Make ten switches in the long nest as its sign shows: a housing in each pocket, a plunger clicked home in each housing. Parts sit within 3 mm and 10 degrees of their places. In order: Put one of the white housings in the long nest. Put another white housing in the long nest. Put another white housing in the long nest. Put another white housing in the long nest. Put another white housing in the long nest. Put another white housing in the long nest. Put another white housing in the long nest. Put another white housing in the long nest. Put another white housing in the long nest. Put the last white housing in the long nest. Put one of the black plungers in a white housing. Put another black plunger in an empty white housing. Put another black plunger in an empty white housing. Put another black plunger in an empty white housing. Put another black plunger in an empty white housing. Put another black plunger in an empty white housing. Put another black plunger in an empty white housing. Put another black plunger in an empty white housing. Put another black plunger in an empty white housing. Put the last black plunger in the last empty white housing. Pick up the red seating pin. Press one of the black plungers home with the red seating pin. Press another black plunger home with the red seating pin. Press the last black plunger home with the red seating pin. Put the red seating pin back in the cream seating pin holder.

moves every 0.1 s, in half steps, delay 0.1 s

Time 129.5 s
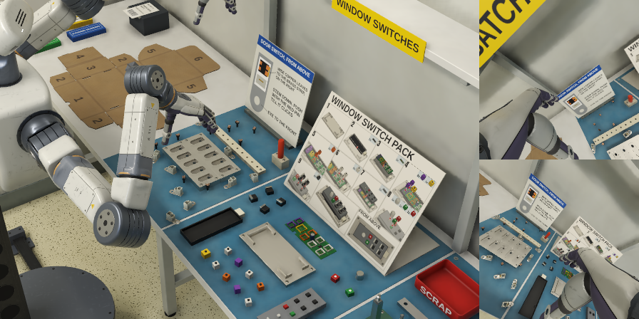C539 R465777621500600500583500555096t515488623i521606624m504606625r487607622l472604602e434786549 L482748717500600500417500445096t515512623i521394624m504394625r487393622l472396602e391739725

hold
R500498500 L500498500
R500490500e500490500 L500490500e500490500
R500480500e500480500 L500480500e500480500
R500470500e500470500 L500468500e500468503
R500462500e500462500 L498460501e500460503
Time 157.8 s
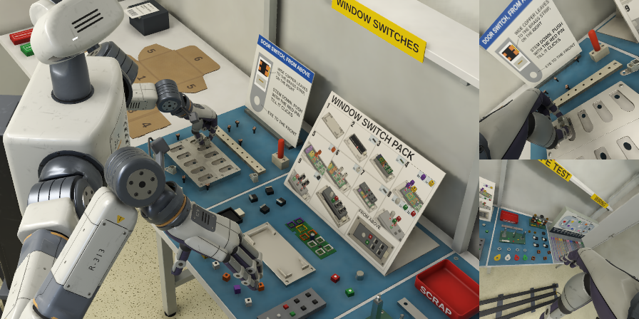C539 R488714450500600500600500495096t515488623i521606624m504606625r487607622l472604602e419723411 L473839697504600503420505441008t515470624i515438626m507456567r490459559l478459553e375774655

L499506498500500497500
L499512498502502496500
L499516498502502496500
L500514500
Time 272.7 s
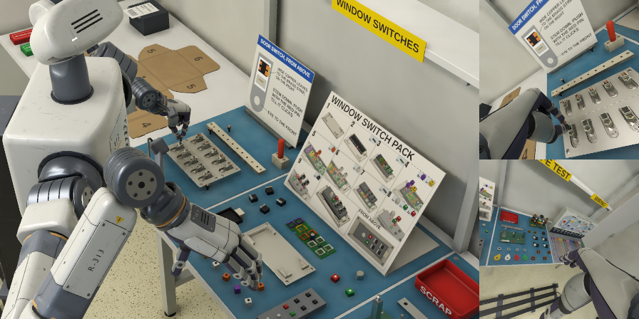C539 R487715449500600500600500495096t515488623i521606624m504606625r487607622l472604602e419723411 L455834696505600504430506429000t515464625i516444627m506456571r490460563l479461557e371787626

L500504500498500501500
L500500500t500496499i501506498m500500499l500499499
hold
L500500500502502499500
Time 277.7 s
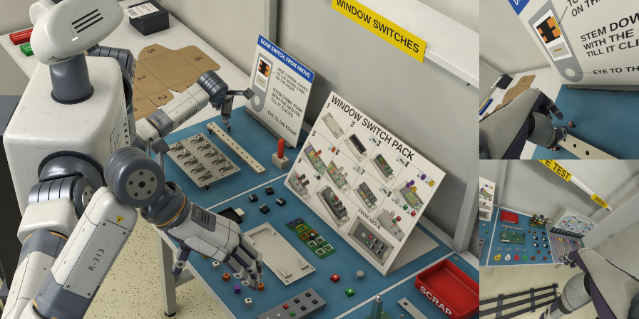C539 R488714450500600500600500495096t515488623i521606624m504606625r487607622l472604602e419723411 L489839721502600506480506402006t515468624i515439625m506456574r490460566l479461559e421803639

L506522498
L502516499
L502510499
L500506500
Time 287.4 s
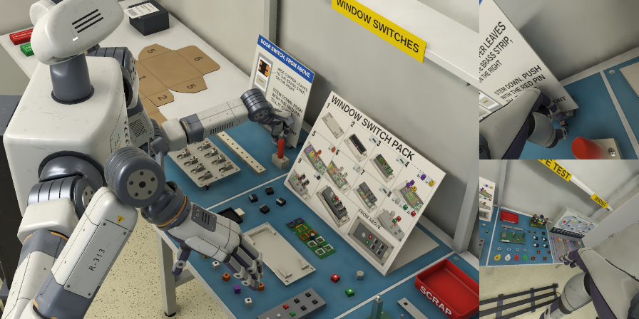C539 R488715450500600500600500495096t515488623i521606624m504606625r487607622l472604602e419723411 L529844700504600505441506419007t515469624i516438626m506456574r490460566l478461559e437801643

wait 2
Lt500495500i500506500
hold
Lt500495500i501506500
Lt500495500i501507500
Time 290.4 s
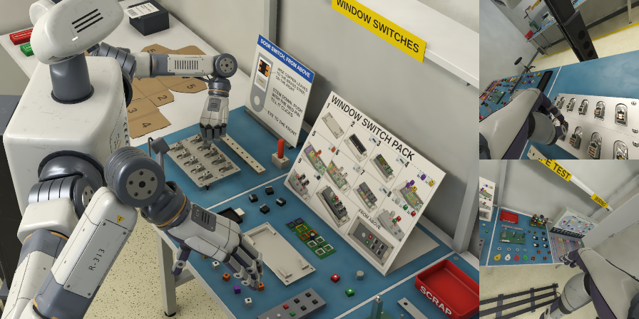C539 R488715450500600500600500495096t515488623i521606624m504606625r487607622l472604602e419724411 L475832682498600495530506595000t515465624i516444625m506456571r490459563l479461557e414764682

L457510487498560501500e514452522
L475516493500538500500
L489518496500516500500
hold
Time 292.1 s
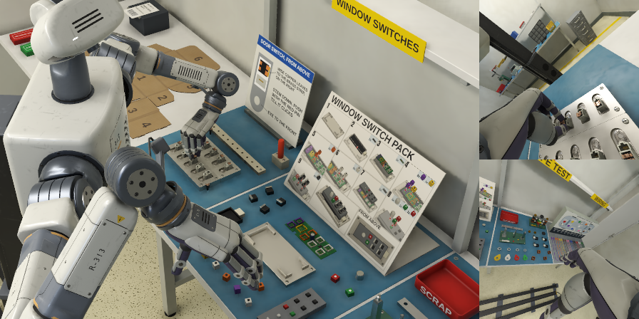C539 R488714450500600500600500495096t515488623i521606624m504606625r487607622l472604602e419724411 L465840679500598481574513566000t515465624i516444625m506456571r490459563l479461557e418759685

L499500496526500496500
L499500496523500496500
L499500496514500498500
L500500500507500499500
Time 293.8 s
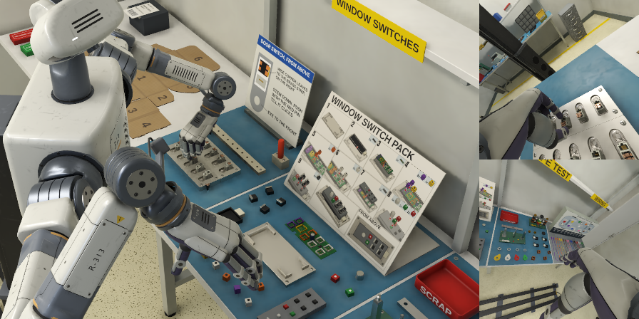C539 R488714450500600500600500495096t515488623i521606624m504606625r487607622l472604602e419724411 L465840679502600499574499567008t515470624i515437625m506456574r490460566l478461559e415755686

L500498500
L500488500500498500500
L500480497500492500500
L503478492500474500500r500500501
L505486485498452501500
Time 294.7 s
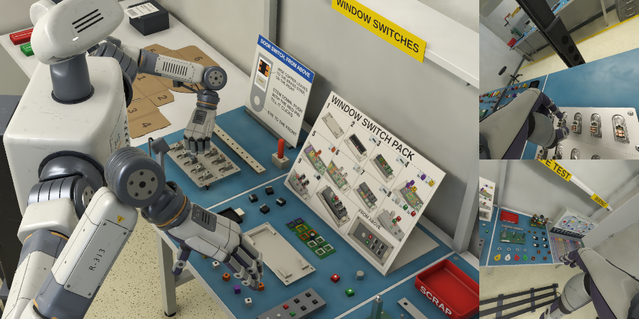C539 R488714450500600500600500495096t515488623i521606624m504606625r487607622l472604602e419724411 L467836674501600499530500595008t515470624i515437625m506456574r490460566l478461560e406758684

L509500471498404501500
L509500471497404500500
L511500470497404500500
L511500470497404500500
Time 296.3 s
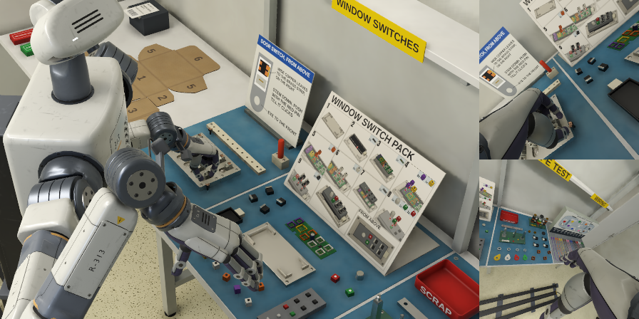C539 R488715449500600500600500495096t515488623i521606624m504606625r487607622l472604602e419724411 L475838653506600502413506451008t515470624i515437625m506456574r490460566l478461560e372790615

hold
hold
hold
L505510496t500501500i500498500e500500503
L506520492e502502506
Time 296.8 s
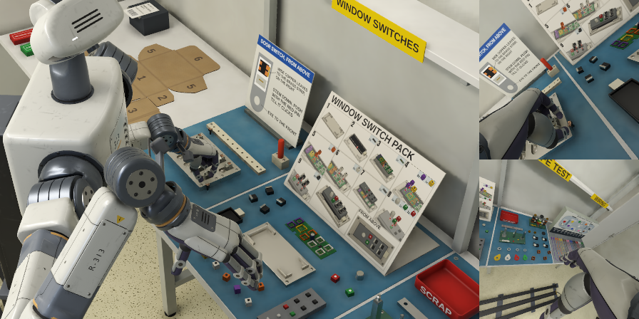C539 R488715450500600500600500495096t515488623i521606624m504606625r487607622l472604602e419724411 L475839653505600502415505448008t515470624i515437625m506456574r490460566l478461560e373790614

L506524492e501500510
L502522496e498498513
L500516500e498494515
L500512500e496494517
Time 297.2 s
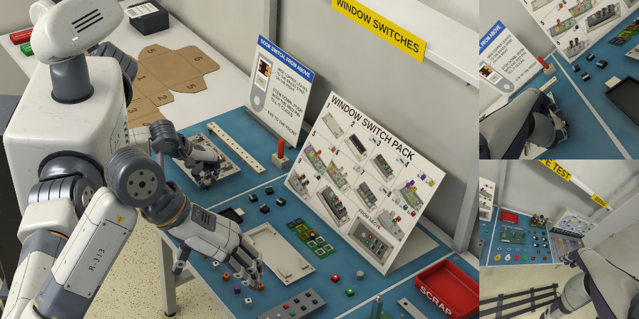C539 R488715450500600500600500495096t515488623i521606624m504606625r487607622l472604602e419723411 L476843652505600502415505448010t515471624i515435625m506456574r490460566l478461560e373790615

Le496496511
hold
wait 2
Lt499495500i500505500
hold
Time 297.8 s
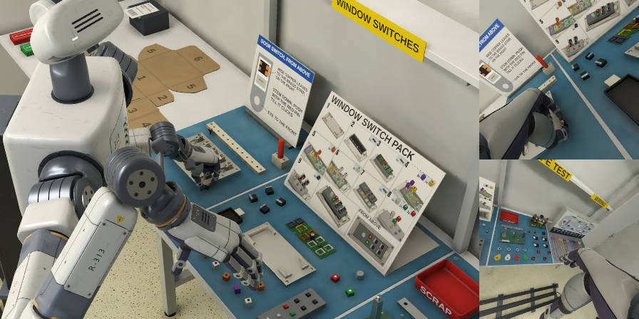C539 R488715450500600500600500495096t515488623i521606624m504606625r487607622l472604602e419724411 L476844652505600502415506448010t515471624i515435625m506456574r490460566l478461560e372790618

Lt500495500i501505500
Lt500495500i501506500
Lt500495500
Lt500499499i500502499
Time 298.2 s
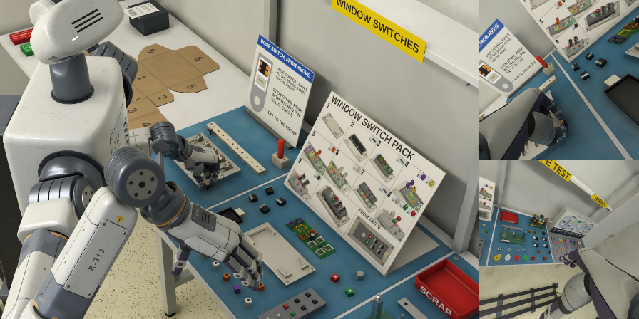C539 R488714450500600500600500495096t515488623i521606624m504606625r487607622l472604602e419724411 L476844652505600502415506448003t515466625i516440626m506456574r490460566l478461560e372790618

L500502500t500497499i500503499m500501499r500500498l500500499
Lm500501497l501500498
L500490500t500495499i500504499r500500497e496496511
L500470500i501504499m500500497r500499498l500500498e493490525
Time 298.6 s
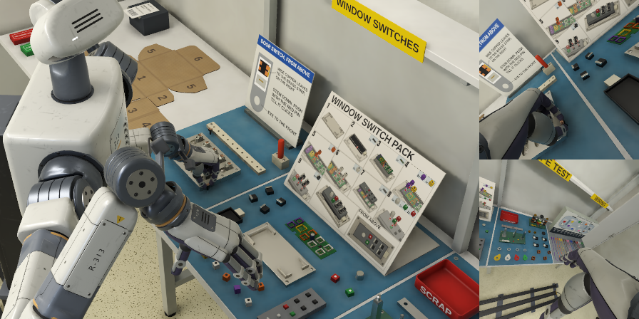C539 R488714450500600500600500495096t515488623i521606624m504606625r487607622l472604602e419724411 L476844652505600502415505448001t515465625i516442626m506456574r490460565l478461559e372790618

L500452503500506500500e489482542
L499440508500514500500e483470560
L496448520500532500500
L491470532500556500500
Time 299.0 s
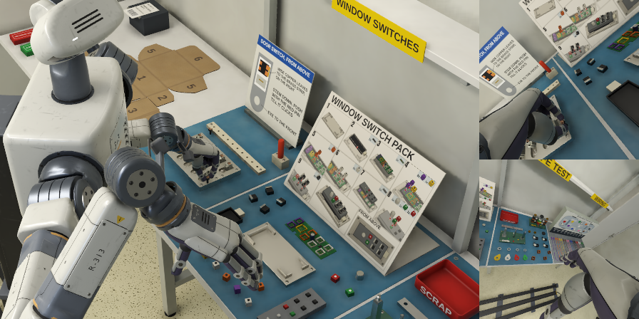C539 R488715450500600500600500495096t515488623i521606624m504606625r487607622l472604602e419723411 L476836652505600502413506452000t515465625i516442626m507456571r490459563l478461557e370786625

L489492539498570501500e488372675
L490500538497566500500e507378648
L492500533497560500500e526388621
L492500531497556500500e531412590
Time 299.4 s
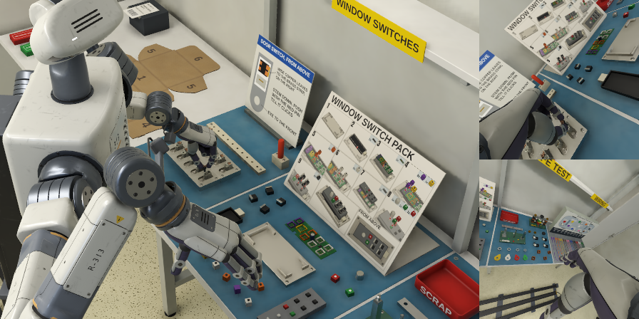C539 R487714450500600500600500495096t515488623i521606624m504606625r487607622l472604602e419724411 L474832659505600500401505491000t515465625i516442626m507456571r490459563l478461557e367765655

L492500531497556500500e530448559
L492500533497556500500e524490527
L494498532499558498500e521524506
L494502529499556498500e523544496
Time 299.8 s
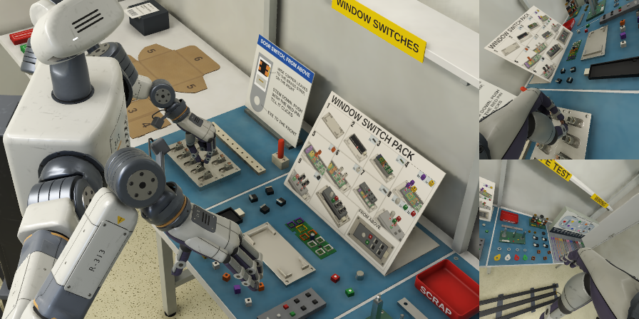C539 R488715450500600500600500495096t515488623i521606624m504606625r487607622l472604602e419724411 L472832664504600497403505524000t515465625i516442626m507456571r490459563l478461557e373753668

L494504527499552498500e526554490
L494510518497536500500e523548490
L499516508498518501500e516538488
L498516501
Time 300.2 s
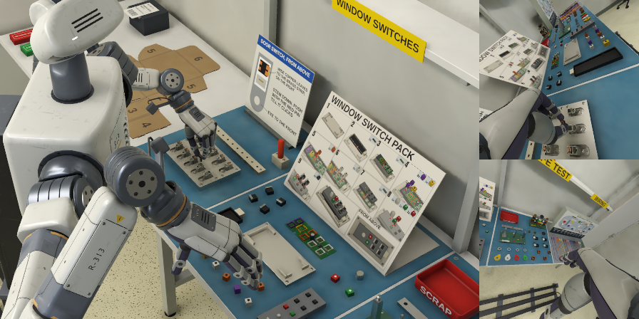C539 R488714450500600500600500495096t515488623i521606624m504606625r487607622l472604602e419723411 L471833670504600494419506559000t515465625i516442626m507457570r490459563l478461557e377763667

L499508498501502502500
hold
hold
hold
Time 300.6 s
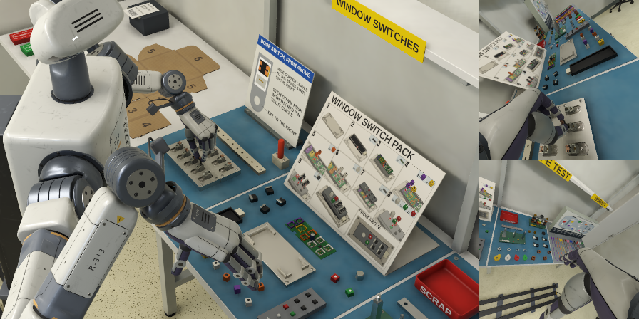C539 R487714450500600500600500495096t515488623i521606624m504606625r487607622l472604602e419724411 L470835670503600494421506561000t515465625i516442626m507457570r490459563l478461557e379765666

L502502499503516503500e514516501
L502504499505532506500e529518509
L504508499508528512500
L504512499509514516500
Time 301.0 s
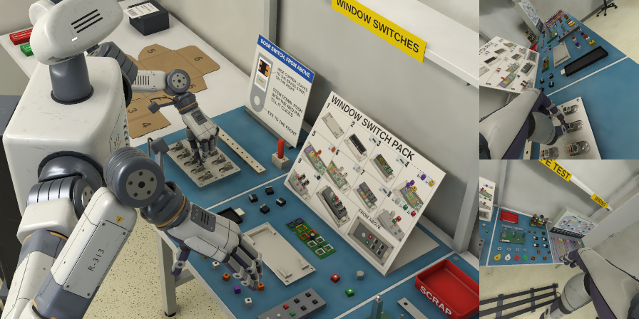C539 R487714450500600500600500495096t515488623i521606624m504606625r487607622l472604602e419724411 L470836670500600496430502571000t515465625i516442626m507457570r490459563l478461557e381767666

L504518499509502519500
L503518500509500519500
L500514500506500513500
L500508500502500506500
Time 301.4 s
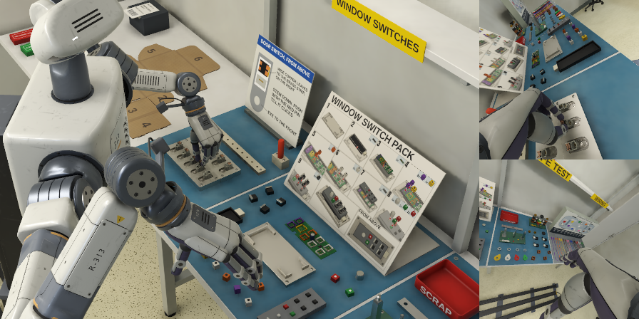C539 R487715450500600500600500495096t515488623i521606624m504606625r487607622l472604602e419724411 L471839670487599502432489573000t515465625i516442626m507457571r490459563l478461557e387765671

L502504499499498496500
L502504499496500490500
L499502498497500487500
L498502501498500486500
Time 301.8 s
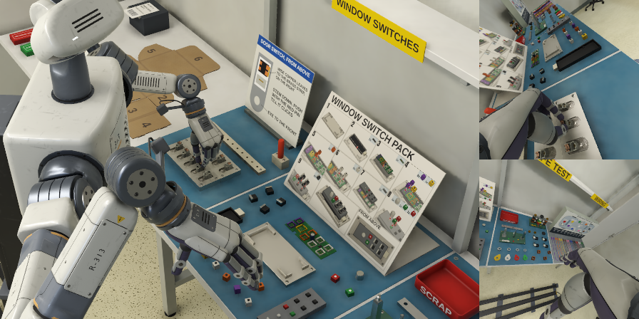C539 R488715450500600500600500495096t515488623i521606624m504606625r487607622l472604602e419724411 L471840670490599501432492573000t515465625i516442626m507457570r490459563l478461557e387766671

L497500500498500489500
L498500501
hold
L500502500499500498500
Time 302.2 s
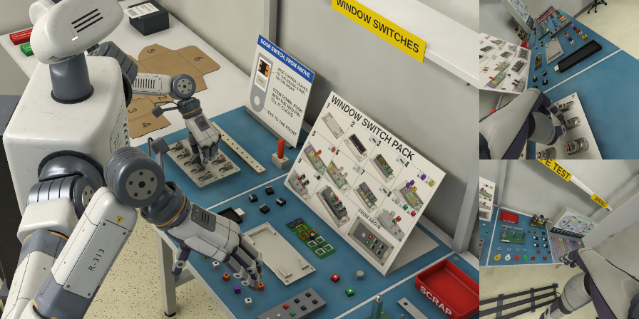C539 R487714450500600500600500495096t515488623i521606624m504606625r487607622l472604602e419724411 L471840670496600500431497573000t515465625i516442626m507457570r490459563l478461557e384768668

hold
L500500500
hold
Lt500498499i500502499
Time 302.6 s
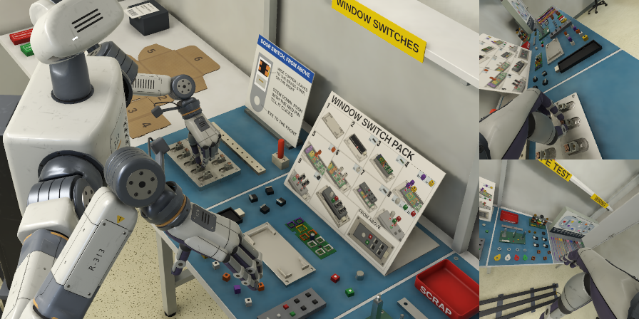C539 R488714450500600500600500495096t515488623i521606624m504606625r487607622l472604602e419724411 L471840670497600500431498573000t515465625i516442626m507457570r490459563l478461557e384768668

Lt500501500i500501500
Lt500502500i500498500
Lt500504500i500496500
Lt500505500i499494500m500500501r500500501l500500501
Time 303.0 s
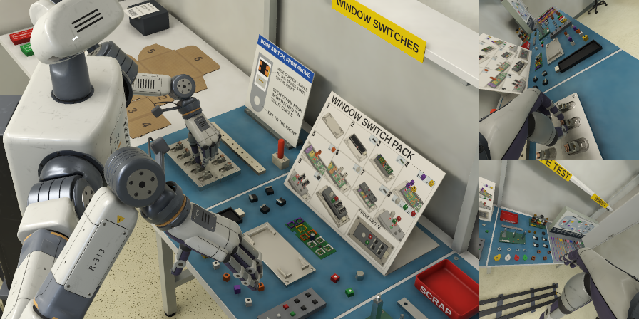C539 R488714450500600500600500495096t515488623i521606624m504606625r487607622l472604602e419724411 L471840670497600500431498573003t515466625i516441626m507457570r490459563l478461557e384768668

Lt500503500m500500502r500500502l500500502
Li499498500
Lm500500502r500500502
Lm500500502l501500501
hold
L500494500
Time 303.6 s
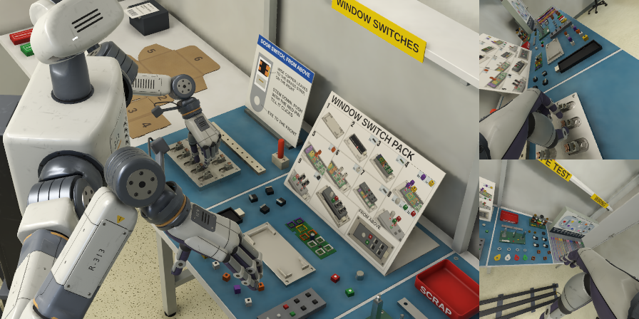C539 R488714450500600500600500495096t515488623i521606624m504606625r487607622l472604602e419724411 L471840670497600500431498573009t515470625i515436626m507457573r491459566l478461559e384768668

L500484503500496500500
L501478513500486500500
L502482530500468500500
L504488550500446497500
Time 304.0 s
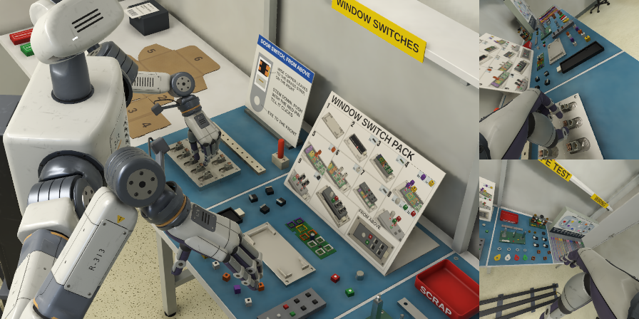C539 R488714450500600500600500495096t515488623i521606624m504606625r487607622l472604602e419724411 L471838671497600500430498572009t515470625i515436626m507457574r491459566l479461559e383767668

L505496567499424496500
L506498580499412496500
L507500584500408494500
L507500584502408496500
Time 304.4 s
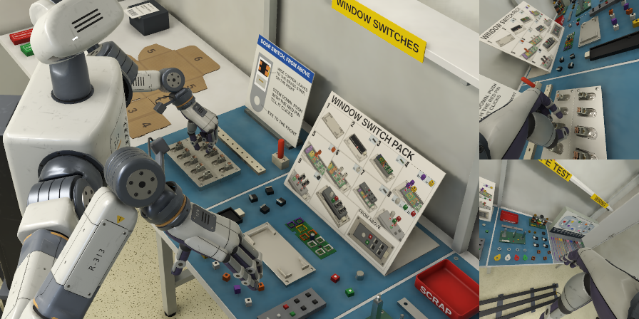C539 R487714450500600500600500495096t515488623i521606624m504606625r487607622l472604602e419724411 L472836683499600498405500531009t515470625i515436626m507457574r491459566l479461559e378770662

L508500583502406496500
L510500581505408496500
L510500581505406496500
L509500580506408498500e558588442
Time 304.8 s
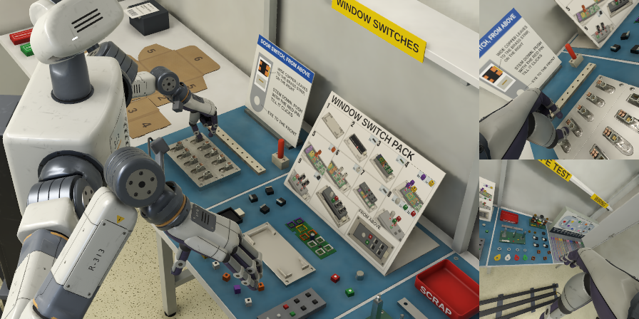C539 R487714450500600500600500495096t515488623i521606624m504606625r487607622l472604602e419724411 L473836700503600499405502468009t515470625i515436626m507457574r491459566l479461559e378777655

L508504576504414499500
L507510563504428499500
L505514546504448499500
L504514526503470500500
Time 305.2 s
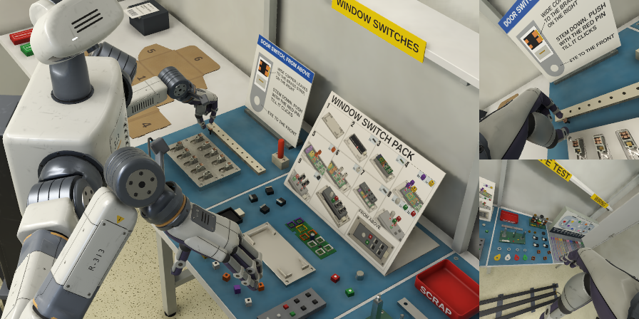C539 R488715450500600500600500495096t515488623i521606624m504606625r487607622l472604602e419723411 L474837715504600503438505422009t515470625i515436626m507457574r491459566l479461559e390792645

L502508511501486502500
hold
hold
hold
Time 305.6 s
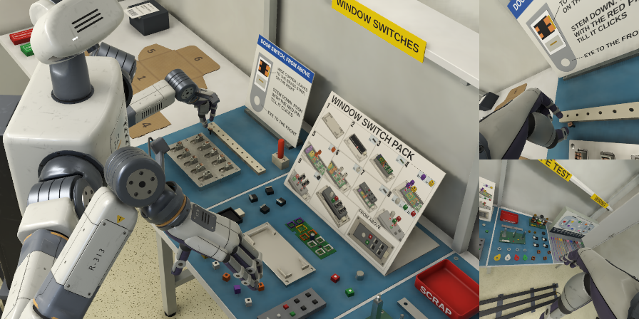C539 R487714450500600500600500495096t515488623i521606624m504606625r487607622l472604602e419723411 L475839718503600505450506414009t515470625i515436626m507457574r491459566l479461559e396796643

L503508497
L507518496
L509524495
L506522498
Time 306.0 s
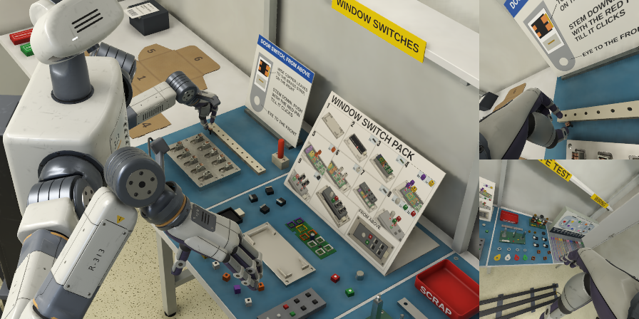C539 R488714450500600500600500495096t515488623i521606624m504606625r487607622l472604602e419724411 L475840718503600505450506414009t515470625i515436626m507457574r491459566l479461559e396796643

L502518499
L499512498
hold
hold
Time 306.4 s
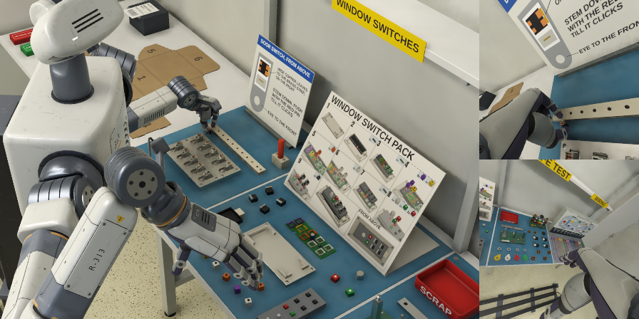C539 R488714450500600500600500495096t515488623i521606624m504606625r487607622l472604602e419724411 L476844717503600505449506414009t515470625i515436626m507457574r491459566l479461559e398797642

hold
Lt500494500i501507500
hold
Lt500494500i501507500
Lt500495500i501507500
Lt500495500
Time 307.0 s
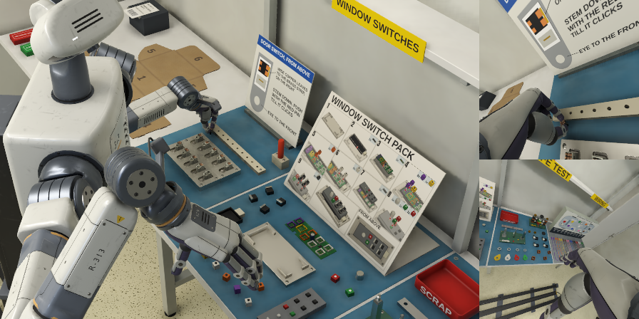C539 R488714450500600500600500495096t515488623i521606624m504606625r487607622l472604602e419724411 L476844717503600505449506414000t515465625i516442626m507457574r491459566l479461559e398797642

Lt500497499i500505498m500500499
L502492499500502500500m500500498r500500498l500500499
L500472494500508500500m500500497l500500498
L499452487500526500500i501503499r499500497
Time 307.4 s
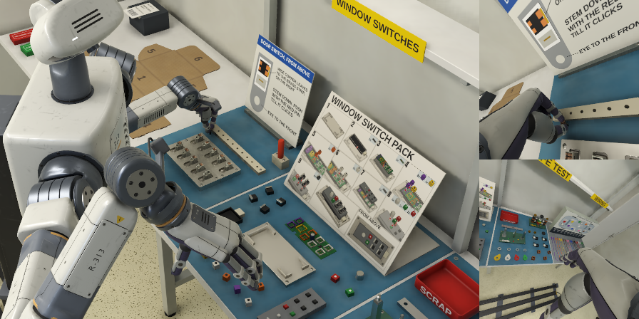C539 R488715450500600500600500495096t515488623i521606624m504606625r487607622l472604602e419724411 L476843717503600505449506414000t515465625i516444626m507456573r491459566l479461559e397797642

L499438474500548500500
L497446463500570500500
L499470453500586500500
L499492450498594501500e447406570
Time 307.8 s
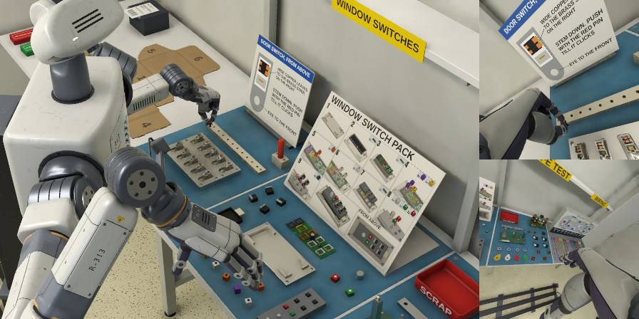C539 R488715450500600500600500495096t515488623i521606624m504606625r487607622l472604602e419724411 L476833713504600504427506432000t515464625i516444626m507456571r490459563l479461557e387788649

L501500449497596500500e473418566
L501500449497598500500e496438556
L501500449499600498500e517462547
L501500449499598498500
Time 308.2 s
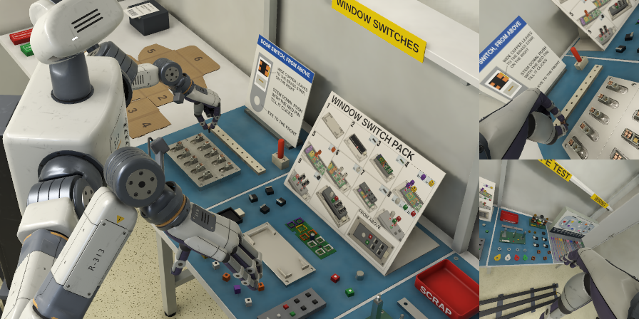C539 R488714450500600500600500495096t515488623i521606624m504606625r487607622l472604602e419724411 L476832703505600501401505490000t515464625i517444626m507456571r490459563l479461557e380772662

L499500448497598500500
L501500449497596500500
L501500449497598500500
L501500449498598501500
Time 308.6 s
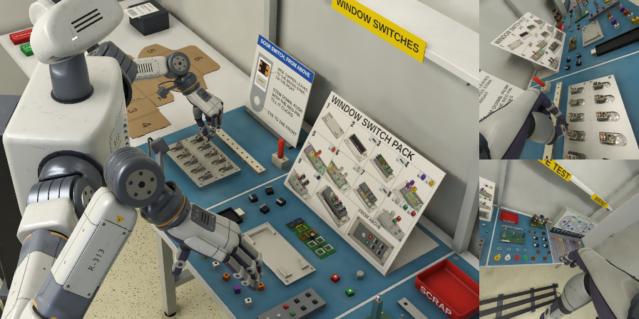C539 R487714450500600500600500495096t515488623i521606624m504606625r487607622l472604602e419724411 L476832692504600497416505554000t515464625i517444626m507456571r490459563l479461557e387768670

L502500448498598501500
L502500448498598501500e573474545
L501500449498598501500t502496499i500503499m500500499l500499499e574470542
L499498448500598500500e574470536
